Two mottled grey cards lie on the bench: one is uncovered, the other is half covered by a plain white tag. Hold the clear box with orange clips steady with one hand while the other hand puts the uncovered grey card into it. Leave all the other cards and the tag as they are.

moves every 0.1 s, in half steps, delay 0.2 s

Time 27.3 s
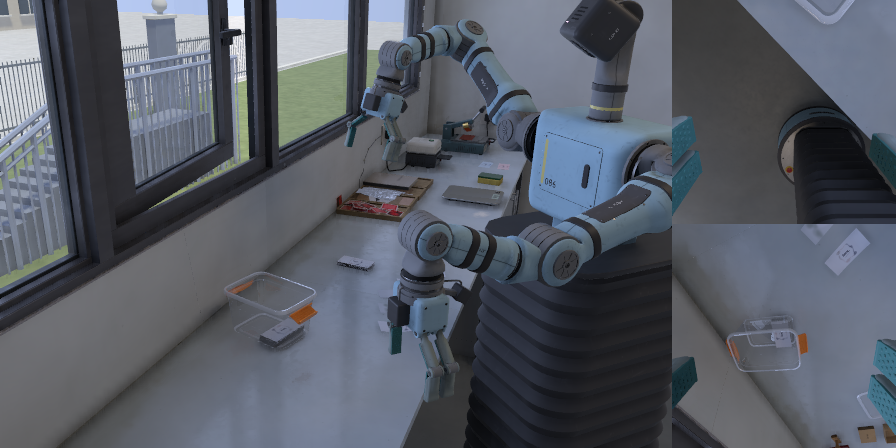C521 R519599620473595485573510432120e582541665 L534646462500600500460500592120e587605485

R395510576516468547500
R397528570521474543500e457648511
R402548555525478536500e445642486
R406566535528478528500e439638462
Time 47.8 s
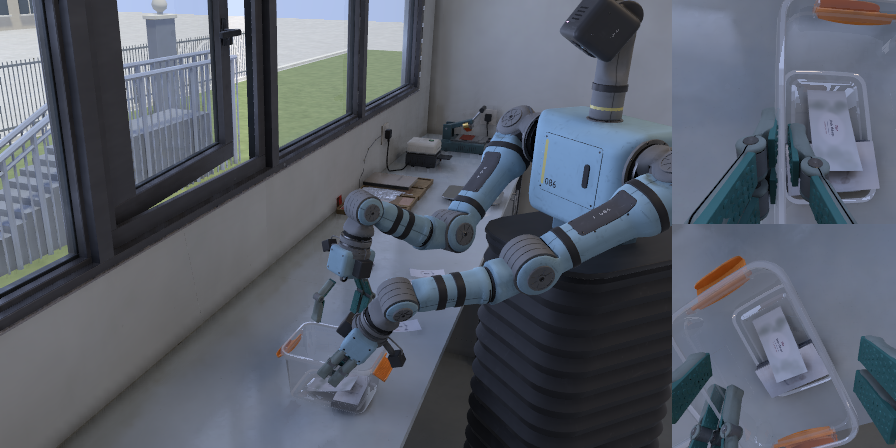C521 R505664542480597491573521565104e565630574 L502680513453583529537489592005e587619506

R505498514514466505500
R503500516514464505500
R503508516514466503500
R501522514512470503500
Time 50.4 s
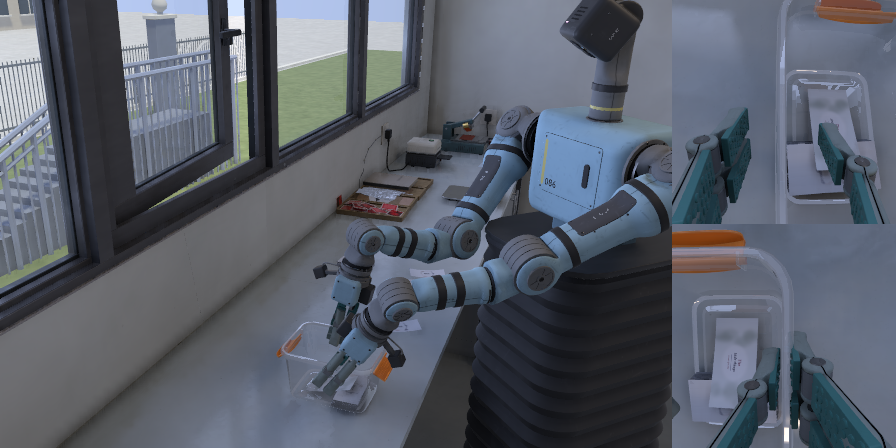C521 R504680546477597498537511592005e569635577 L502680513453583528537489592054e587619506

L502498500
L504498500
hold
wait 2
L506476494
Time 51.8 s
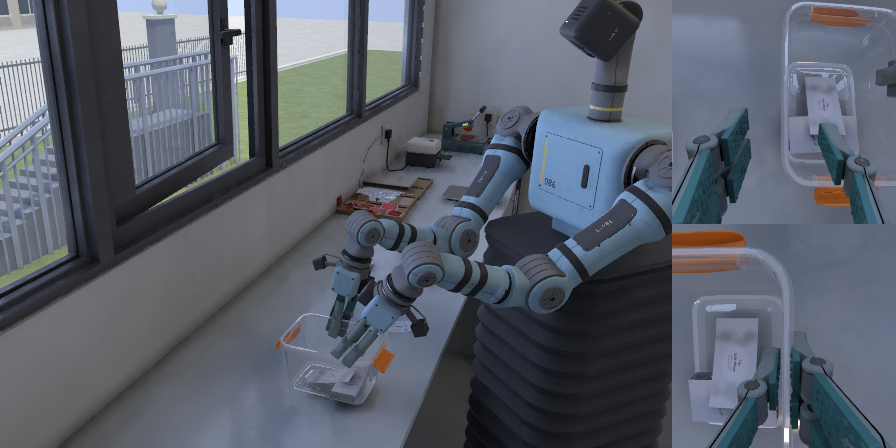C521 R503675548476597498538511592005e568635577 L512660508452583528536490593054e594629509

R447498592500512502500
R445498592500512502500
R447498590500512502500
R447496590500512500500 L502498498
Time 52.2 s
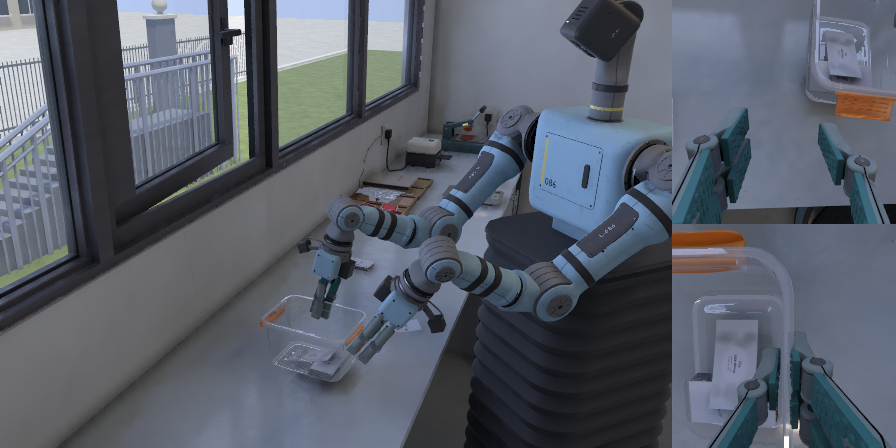C521 R493674566477597500545511589005e560634588 L517658507452583528536489593054e597634509

R449496590500512502500
R449496592500512502500
R449498592500512502500
R449498590500512502500
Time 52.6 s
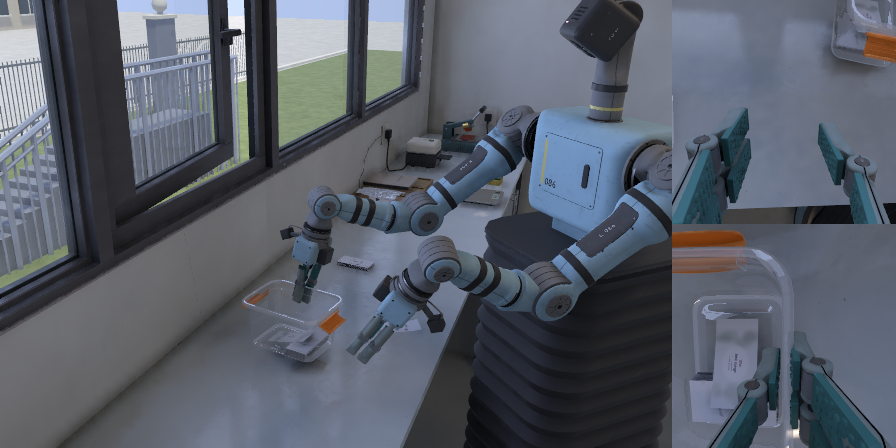C521 R482674584477597501552511585005e552630600 L517658507453583528536489593054e597633509

R450500584500510502500
R464510561500508504500
R481520536
R491526515502502502500
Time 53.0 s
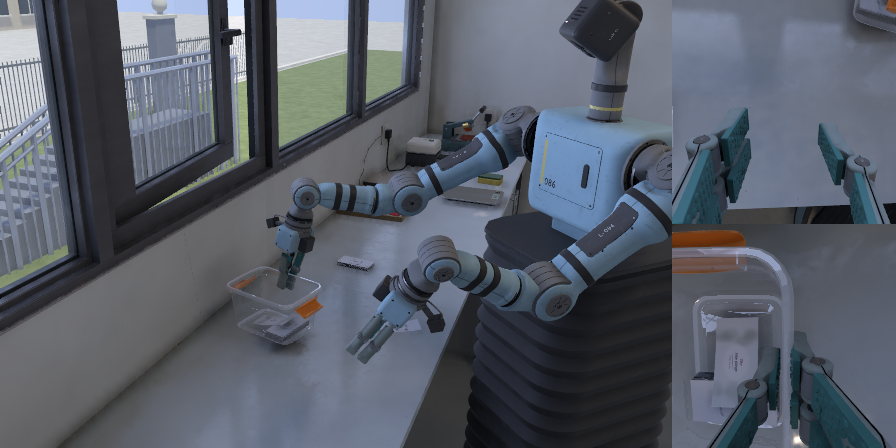C521 R472674602478597503559511580005e545621608 L517658507453583528536489592054e597633509

R498526502
R500516496
R500506496
hold
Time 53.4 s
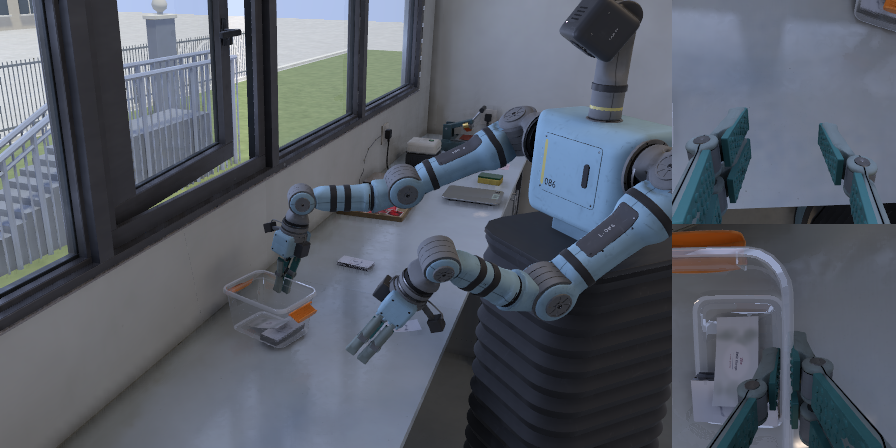C521 R470680605477597504560511579005e543616609 L517658507453583528536489592054e597633509

hold
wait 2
R502500498
hold
hold
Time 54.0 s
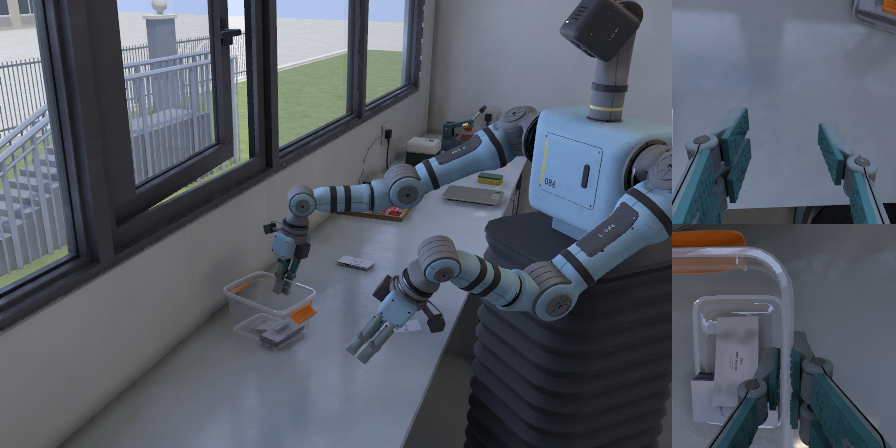C521 R470680605477597504560511579005e543616609 L517658507453583528536489592054e597633509

hold
R500500500500500500540
R500500500500500500540
R500500500500500500540
R500500500502500500536
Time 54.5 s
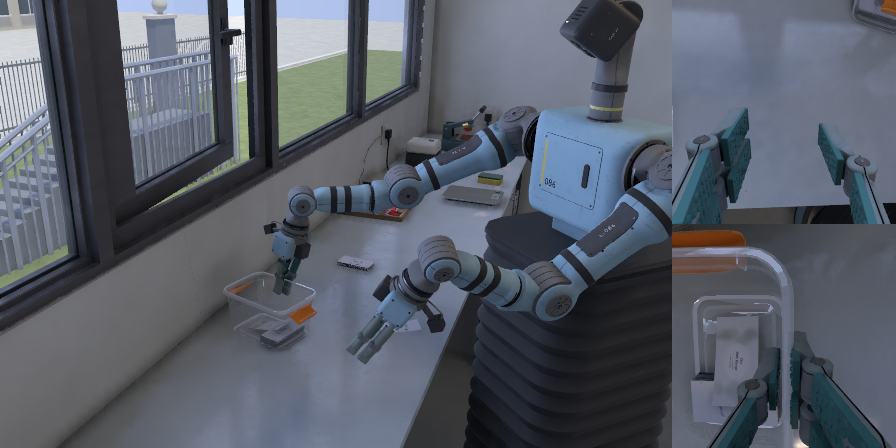C521 R470680605477597504560511579006e543616609 L517658507453583528536489592054e597633509

hold
hold
hold
hold
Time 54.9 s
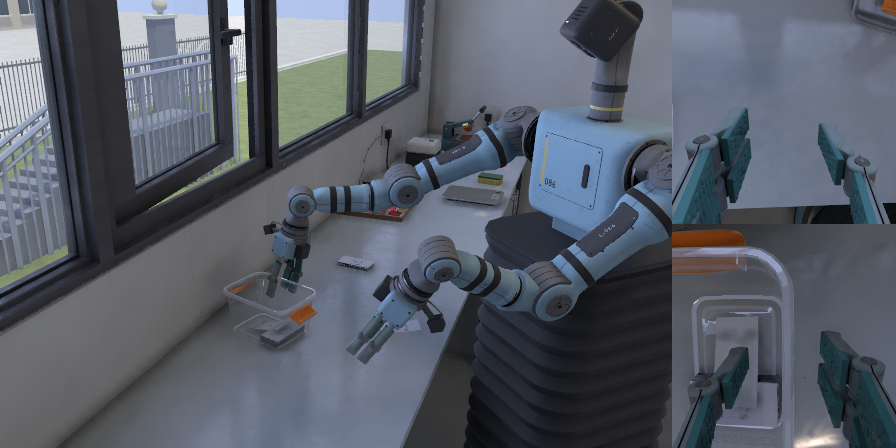C521 R470680605477597504560511579054e542616608 L517658507453583528536489592054e597633509

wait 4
R506470502
R510440503
R513422507498500502500
R515418513
R520418531496504504500
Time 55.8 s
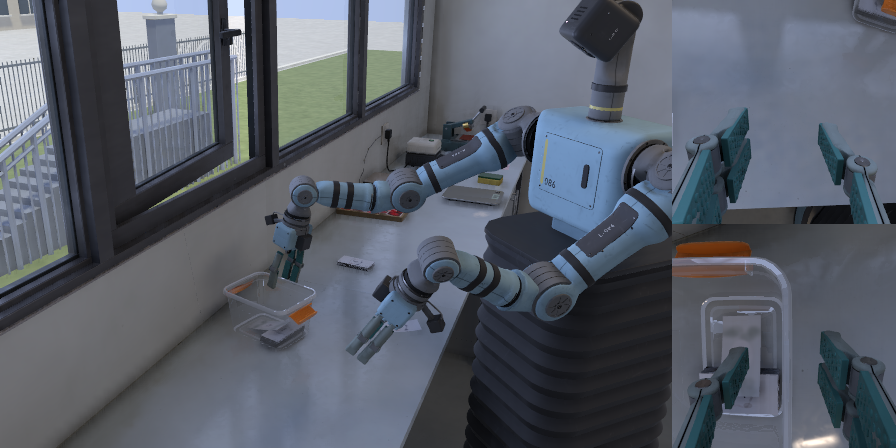C521 R471672605476597504560511579054e544619610 L517658507453583529537489592054e597633509

R527424546497506508500
R540430553499504510500
R550436546501500510500
R551448534502496506500
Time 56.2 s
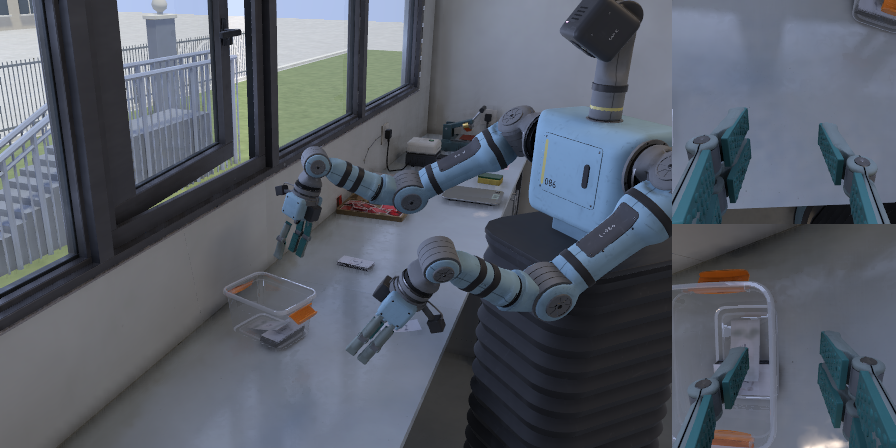C521 R476656612470595503561516578054e547623619 L517658507453583529537489592054e597633509

R544462523504494504500
R527480512
hold
hold
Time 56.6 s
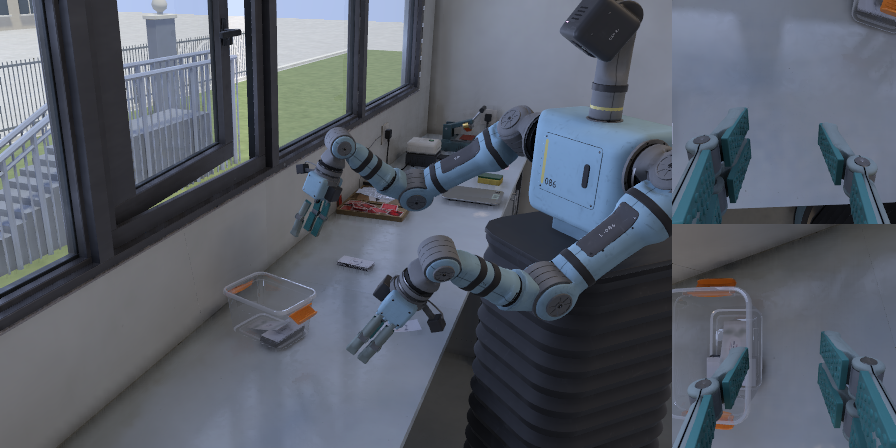C521 R485646618463593505558519580054e552626632 L517658507453583529537489592054e597633509

R500500500
hold
hold
hold
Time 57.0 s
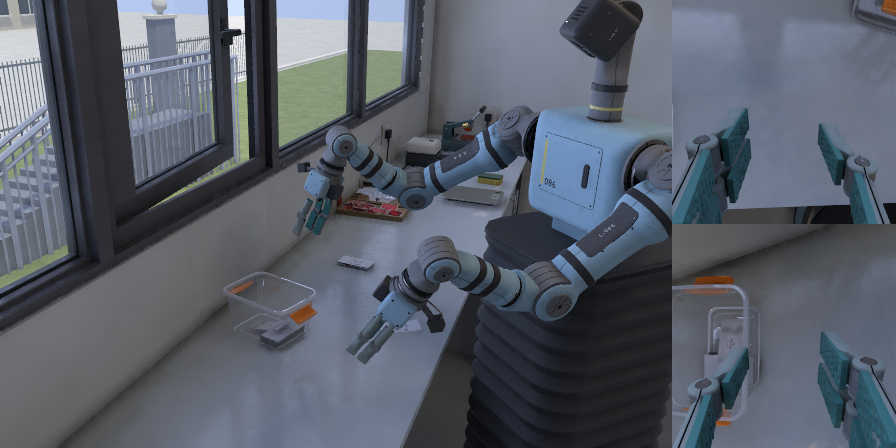C521 R485646618465594505558518580054e552626633 L517658507453583528536489592054e597633509

hold
hold
hold
hold
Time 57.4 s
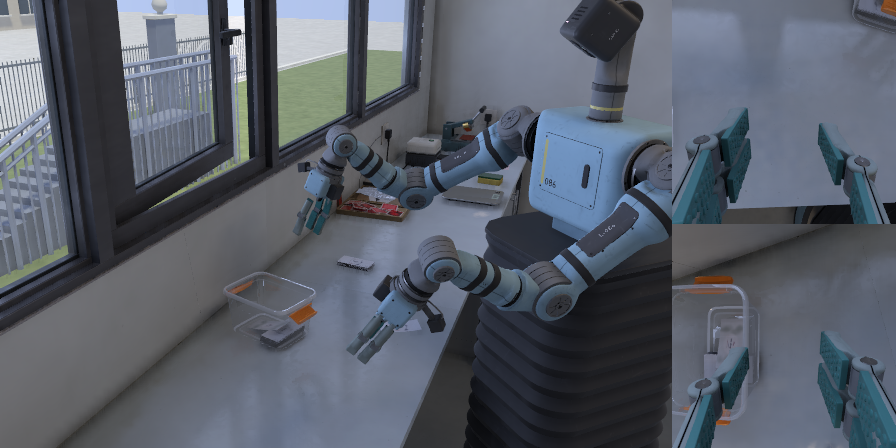C521 R486646618465594505558518580054e552626633 L517658507453583528536489592054e597633509

hold
hold
hold
hold
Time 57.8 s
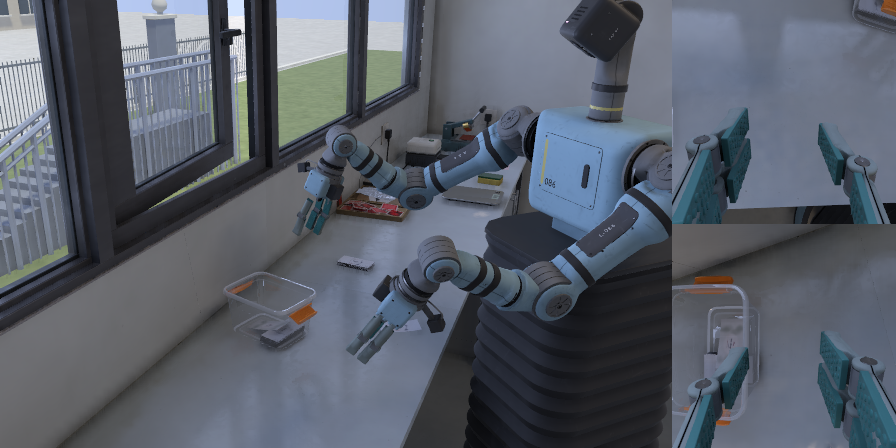C521 R486646618465594505558518580054e552626633 L517658507453583528536489592054e597633509

done
